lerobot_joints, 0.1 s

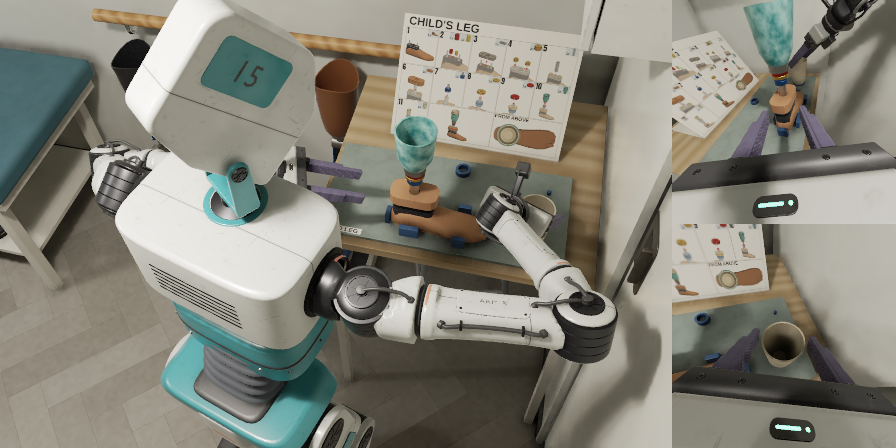R joints 104 74 -122 122 -146 55 82, 541 -366 125, 72 -12 -68, -17 -99 0, 90. L joints 33 50 -62 138 -156 38 31, 401 -13 159, 52 -77 -37, -83 -56 0, 56. Torso joints 377. Base. Camera -400 -527 1285, 49 35 -80, 51 -86 -7
{"right_j1.pos": 103.7, "right_j2.pos": 73.9, "right_j3.pos": -121.8, "right_j4.pos": 122.4, "right_j5.pos": -146.3, "right_j6.pos": 55.1, "right_j7.pos": 81.5, "right_grip.pos": 70, "left_j1.pos": 33.2, "left_j2.pos": 50.2, "left_j3.pos": -61.6, "left_j4.pos": 137.7, "left_j5.pos": -155.7, "left_j6.pos": 37.6, "left_j7.pos": 31.1, "left_grip.pos": 44, "t1.pos": 376.9, "forward.pos": 0.0, "left.pos": 0.0, "turn_left.pos": 0.0}

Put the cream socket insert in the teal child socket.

{"right_j1.pos": 103.8, "right_j2.pos": 73.9, "right_j3.pos": -121.8, "right_j4.pos": 122.4, "right_j5.pos": -146.3, "right_j6.pos": 55.1, "right_j7.pos": 81.5, "right_grip.pos": 57, "left_j1.pos": 33.2, "left_j2.pos": 50.2, "left_j3.pos": -61.6, "left_j4.pos": 137.7, "left_j5.pos": -155.7, "left_j6.pos": 37.6, "left_j7.pos": 31.1, "left_grip.pos": 44, "t1.pos": 376.9, "forward.pos": 0.0, "left.pos": 0.0, "turn_left.pos": 0.0}
